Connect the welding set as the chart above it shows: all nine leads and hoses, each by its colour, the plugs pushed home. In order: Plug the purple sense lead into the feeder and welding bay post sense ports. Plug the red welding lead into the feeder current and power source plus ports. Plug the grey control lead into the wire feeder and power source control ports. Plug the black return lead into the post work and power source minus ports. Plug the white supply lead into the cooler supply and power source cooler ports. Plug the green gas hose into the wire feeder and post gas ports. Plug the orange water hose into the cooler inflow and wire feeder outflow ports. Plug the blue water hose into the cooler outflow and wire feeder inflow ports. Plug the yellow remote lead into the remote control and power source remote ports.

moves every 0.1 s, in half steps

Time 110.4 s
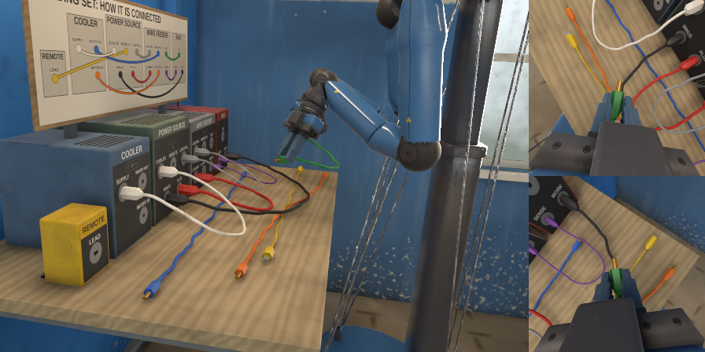C516 R529564632471587541581499559019e620547608 L515563529454583469439496579019e591547490

R455474521500478500500 L463476593501526506500
R455480521500478500500 L463480593501526504500
R453490521500478502500 L462490595500526500500
R453498521500476502500 L460500596502528498500
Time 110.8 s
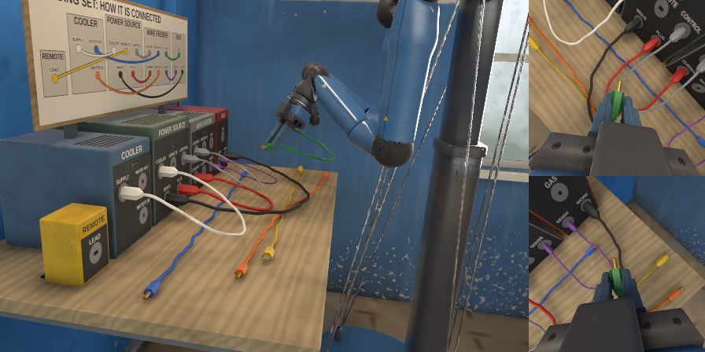C516 R520560636465586536571500571019e610548606 L507560547448582478454495589019e580549503

R453506521500476500500 L462506595502528498500
R455510521500478500500 L464508597500526498500
R455510519500478500500 L464512597499526496500
R455510519500476500500 L464512595499528496500
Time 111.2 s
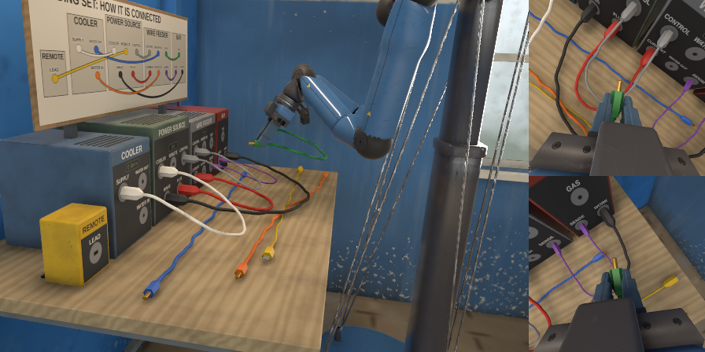C516 R509563642458587528555499584019e603549607 L498563571447584489476497597019e571547516

R455510521500478500500 L464510595500528498500
R455510521500478502500 L464510595500526498500
R453510519498476502500 L464512595499526496500
R455510521498478500500 L464512595499526496500
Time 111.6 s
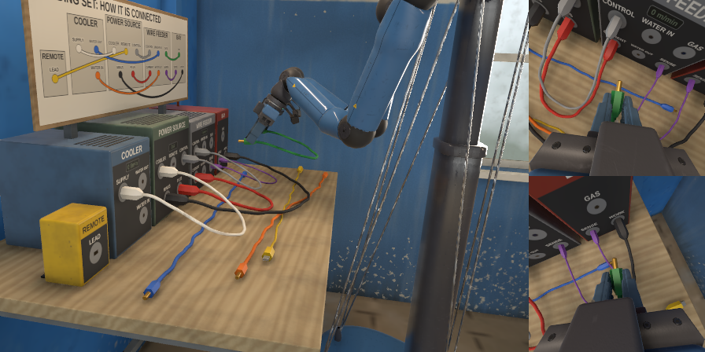C516 R498565646454586519539500592019e595548610 L489565593447585499496499600019e563542529

R455510521500478500500 L462512595499528496500
R453512521500478500500 L461512593499528496500
R449514520500480500500 L456514588500524498500
R445516519500482500500 L450518577500520498500
